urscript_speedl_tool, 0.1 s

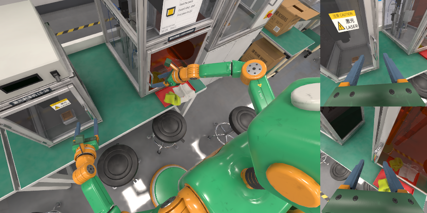R 50 647 472, -57 76 31, 48 0 88, 57. L -246 655 236, -26 39 88, 96 0 29, 57. Camera 1663, 9 89 45, 99 -10 0

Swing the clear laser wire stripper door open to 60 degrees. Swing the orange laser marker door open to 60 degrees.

speedl(in_tool([0.000, 0.000, 0.000, 0.00, 0.00, 0.00]), a=5) # right
rq_move(73) # right
speedl(in_tool([0.000, 0.000, 0.000, 0.00, 0.00, 0.00]), a=5) # left
rq_move(74) # left
